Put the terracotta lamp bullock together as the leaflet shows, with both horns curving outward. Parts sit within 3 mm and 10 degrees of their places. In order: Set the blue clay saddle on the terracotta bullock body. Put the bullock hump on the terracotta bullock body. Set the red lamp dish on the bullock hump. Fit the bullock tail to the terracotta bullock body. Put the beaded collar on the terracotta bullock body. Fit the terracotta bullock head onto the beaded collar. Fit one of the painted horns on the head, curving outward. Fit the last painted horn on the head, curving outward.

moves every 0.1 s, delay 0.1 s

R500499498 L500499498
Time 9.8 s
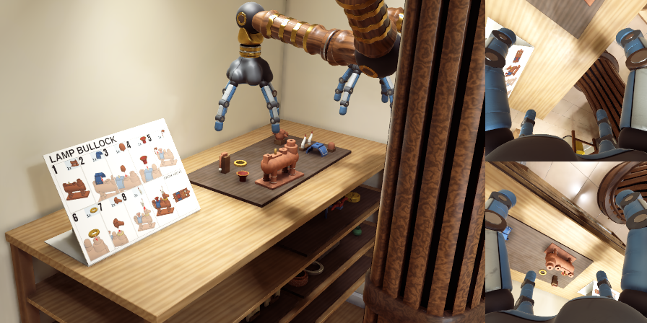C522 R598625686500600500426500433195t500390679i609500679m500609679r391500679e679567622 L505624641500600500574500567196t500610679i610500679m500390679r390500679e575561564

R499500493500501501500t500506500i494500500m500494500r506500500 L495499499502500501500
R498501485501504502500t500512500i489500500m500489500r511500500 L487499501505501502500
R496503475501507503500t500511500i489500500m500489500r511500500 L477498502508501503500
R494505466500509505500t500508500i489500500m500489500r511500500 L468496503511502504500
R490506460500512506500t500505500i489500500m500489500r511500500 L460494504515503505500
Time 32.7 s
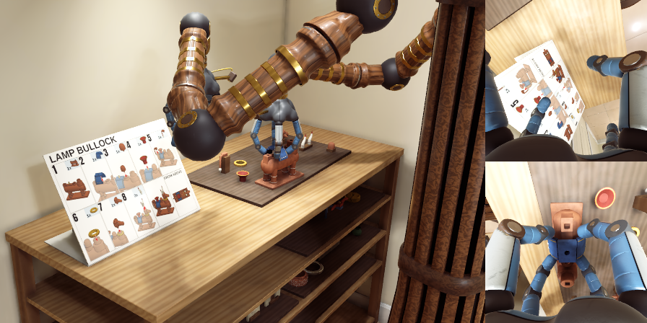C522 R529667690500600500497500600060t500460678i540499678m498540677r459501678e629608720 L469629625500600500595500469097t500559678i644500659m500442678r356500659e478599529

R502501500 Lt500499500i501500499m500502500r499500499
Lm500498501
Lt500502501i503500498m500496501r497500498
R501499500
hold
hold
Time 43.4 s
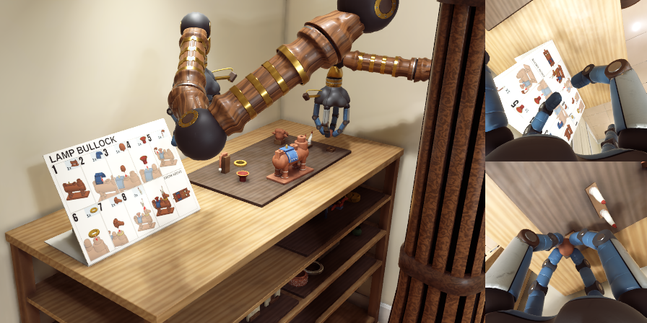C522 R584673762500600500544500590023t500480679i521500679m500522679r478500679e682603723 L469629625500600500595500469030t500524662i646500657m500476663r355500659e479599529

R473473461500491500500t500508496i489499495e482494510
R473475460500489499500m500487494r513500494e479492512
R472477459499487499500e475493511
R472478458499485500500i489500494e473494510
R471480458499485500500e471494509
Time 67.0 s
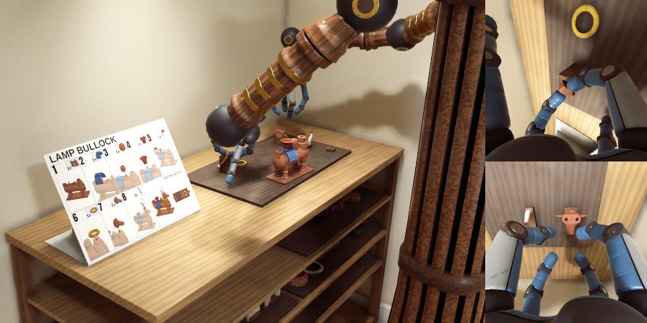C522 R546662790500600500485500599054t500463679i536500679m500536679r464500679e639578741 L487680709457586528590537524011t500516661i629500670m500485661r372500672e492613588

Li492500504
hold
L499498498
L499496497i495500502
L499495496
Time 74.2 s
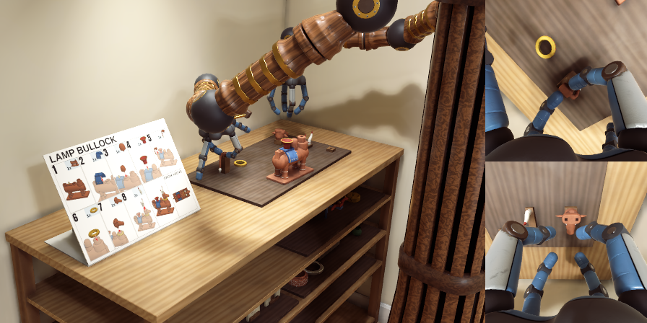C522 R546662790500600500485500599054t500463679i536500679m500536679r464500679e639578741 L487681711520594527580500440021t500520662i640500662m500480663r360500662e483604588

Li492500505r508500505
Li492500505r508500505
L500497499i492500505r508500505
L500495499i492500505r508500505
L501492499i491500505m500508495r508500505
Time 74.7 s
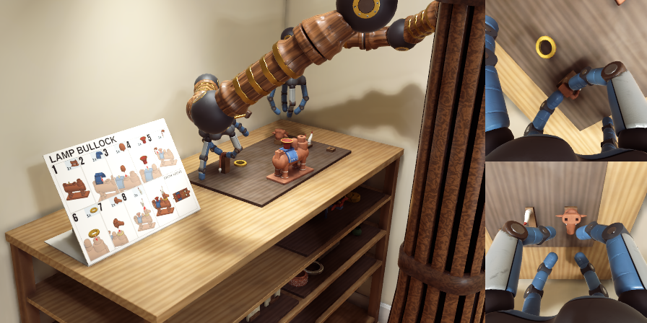C522 R546662790500600500485500599054t500463679i536500679m500536679r464500679e639578741 L487681711520594528580500440021t500520663i628500670m500480663r372500670e483604587

L501488498t500497498i491500504m500506496r509500504
L500480498t500498499i493500503m500503499r507500503
L500472499r505500502e491488504
L501466499e489485504
L502464498i499500501m500503499e490485504
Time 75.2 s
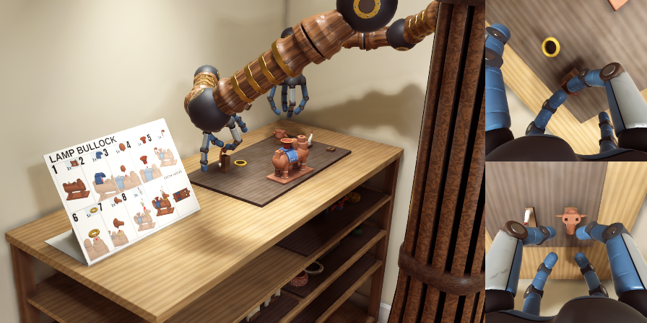C522 R546662790500600500485500599054t500463679i536500679m500536679r464500679e639578741 L487672711520594528580501440010t500516660i617500676m500487660r384500676e480601586

L510468496t500498499
L520475492m500503498
L532482488499502499500
L541486485t500497499m500504497e502505495
L546491483500502500500e504507494
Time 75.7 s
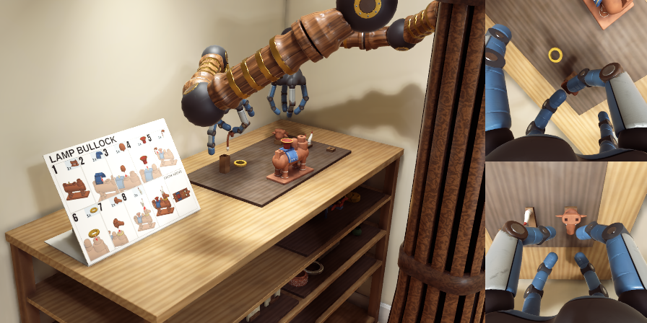C522 R546662790500600500485500599054t500463679i536500679m500536679r464500679e639578741 L495657708520594527580500439010t500516661i616500677m500487660r384500677e477599584

L548494482500503500500e506510495
L549498482500504499500e508512497
L548503483500504499500e509512498
L542507484
L536511486499502500500
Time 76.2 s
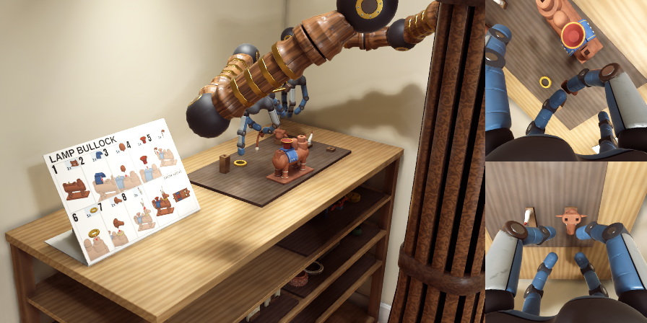C522 R546662790500600500485500599054t500463679i536500679m500536679r464500679e639578741 L520655699522594527576501435009t500515662i616500677m500487660r384500677e481605579

L526515489
L517517493
L508516496500501499500
L503513498
L500506499
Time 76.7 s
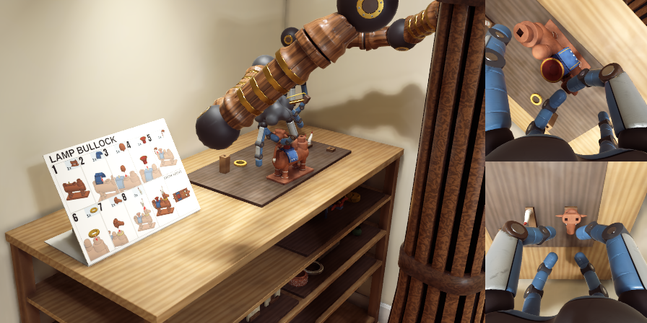C522 R546662790500600500485500599054t500463679i536500679m500536679r464500679e638578741 L533664694523594526575500434009t500516662i616500677m500487660r384500677e487612577

hold
hold
hold
L500501498t500497498m500504498
L500503499e498498502
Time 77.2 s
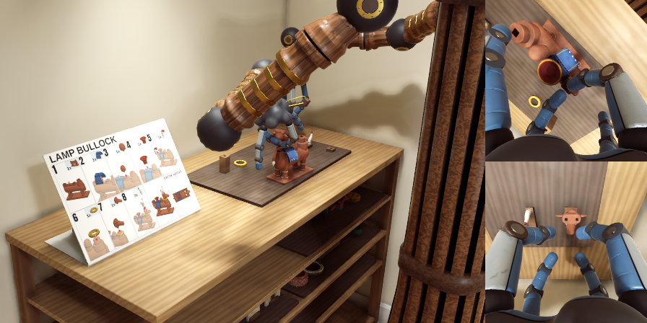C522 R546662790500600500485500599054t500463679i536500679m500536679r464500679e638578741 L533665694523594526575500434009t500515662i616500677m500487660r384500677e487612577

L500503499
L500503498
L500505498m500505497
L500507498t500497498
hold
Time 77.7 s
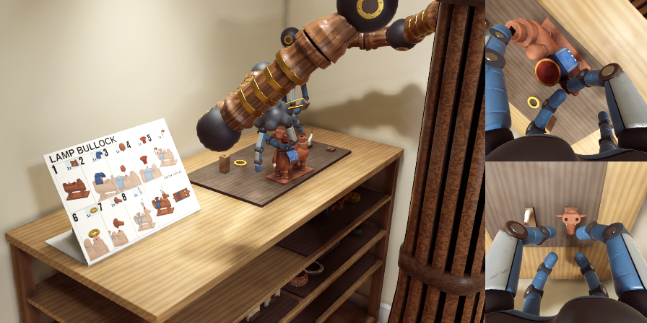C522 R546662790500600500485500599054t500463679i536500679m500536679r464500679e638578741 L533667695523594526575500434009t500515661i616500677m501487661r384500677e487612577

L501503498
hold
hold
L501497499t500499499m499503498
L501490499t500500501m500501500
L500481500t500501500m500499500
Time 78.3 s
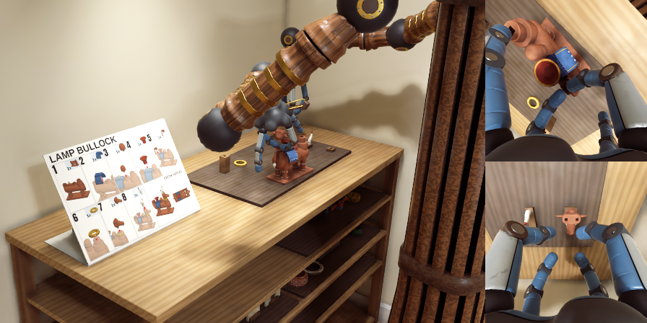C522 R546662790500600500485500599054t500463679i536500679m500536679r464500679e638578741 L533666695523594525575500434009t500515661i616500677m500486661r384500677e487612577

L497475501500501501500t500502500m501498500
L492476507499503502500t500504499i504500498m500495500r496500498e488481518
L486483514497504502500t500509501i516500491m500489501r485500492e487477526
L479494522496506503500t500514501i520500489m499485501r483500491e490476533
L475505528496508504500t500515505i520500488m499482506r479500487e493477537
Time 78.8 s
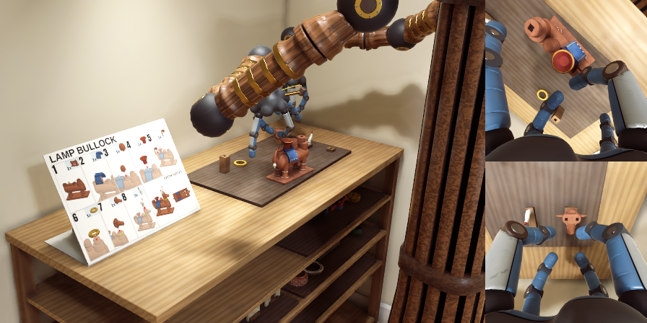C522 R546662790500600500485500599054t500463679i536500679m500536679r464500679e638578741 L528656699521595522572500430024t500523662i625500672m501479661r375500672e482605584

L472514530495511506500t500511504i514500489r484500489e497476542
L471521531494512508500t500506503r489500491e503476545
L472526530495513509500i505500496m500497502r494500495e508478546
L473529529496513509500e513482545
L474531526496512509500e518487543
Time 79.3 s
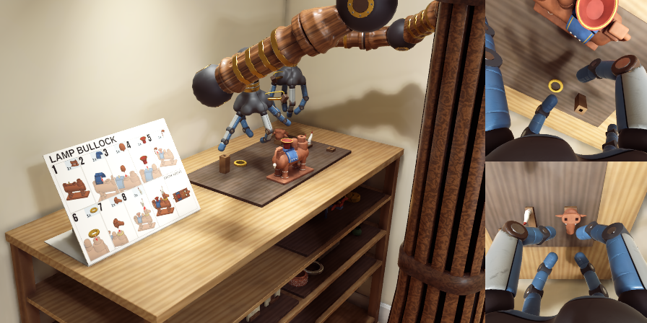C522 R546662790500600500485500599054t500463679i536500679m500536679r464500679e639578741 L512667716513599507554499416053t500536666i640500663m500464667r355500658e482592606

L476533523497511508500i505500496e522491540
L481533519498509507500e523495533
L485531514499506506500e523499528
L489528508500504505500t500501501e520502520
L493524503501503503500
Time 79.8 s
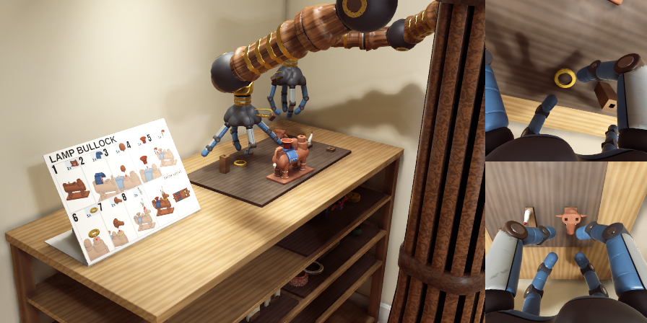C522 R546662790500600500485500599054t500463679i536500679m500536679r464500679e639578741 L502685728502600499539499408054t500537666i646500658m500463668r354500658e493587625

L497518500501501502500
L499513498
L500506498
hold
L501499498
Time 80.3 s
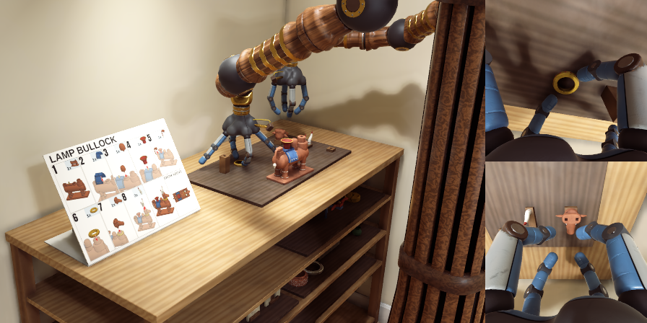C522 R546662790500600500485500599054t500463679i536500679m500536679r464500679e639578741 L500692729500600500538500407055t500537667i646500658m500463668r354500658e498590629

hold
hold
hold
L500503498
L500506498
L501505498
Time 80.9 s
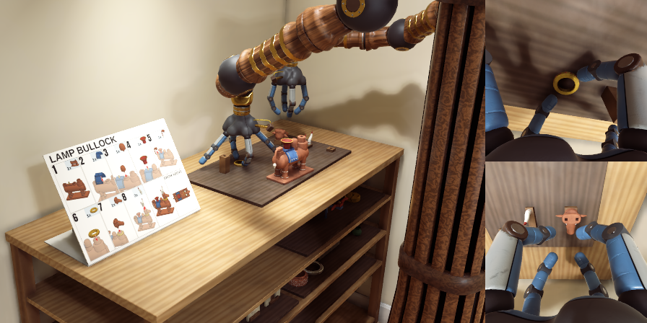C522 R546662790500600500485500599054t500463679i536500679m500536679r464500679e639578741 L500693729500600500538500407055t500537667i646500658m500463668r354500658e498590629

hold
hold
hold
hold
L500501498t500498498m500502496
L500504498t500494495m500504495
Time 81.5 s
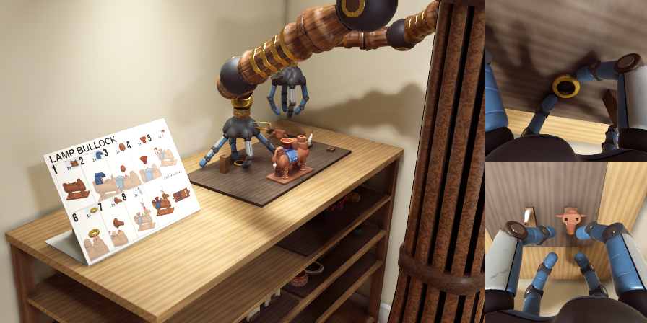C522 R546662790500600500485500599054t500463679i536500679m500536679r464500679e639578741 L500695729500600500538500407055t500537667i646500658m500463667r354500658e499591629

L500506498t500495496m500504496
L500505499m500505499
L500503499m500505500
L500503498t500499501
Lt500501502i499500501m500501499
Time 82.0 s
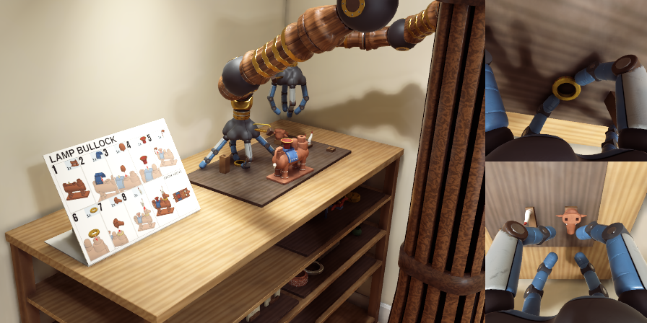C522 R546662790500600500485500599054t500463679i536500679m500536679r464500679e639578741 L500697729500600500538500407044t500532662i646500658m500469663r354500658e500591630

Lt500499501i495500504m500504498r504500503
L500501497i493500506m500504497r509500507
L500498497t500498500i492500506m500506498
L500493497t500497498i492500506r508500506
L500487497t500496497i492500506m500506498r508500506
